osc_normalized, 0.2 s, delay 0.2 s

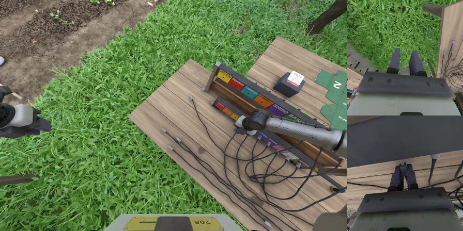R 396 -369 54, 0 0 -100, -66 -75 0, 12. L 329 450 333, 0 0 -100, 34 -94 0, 25. Base. Head 0 69. Camera 216 0 740, 36 0 -93, 0 -100 0

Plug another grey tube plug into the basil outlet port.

[0.003, -0.005, 0.004, 0.000, 0.000, 0.000, 0.99, 0.000, 0.000, 0.000, 0.000, 0.000, 0.000, 0.47, 0.000, 0.000, 0.000, 0.000, 0.000]
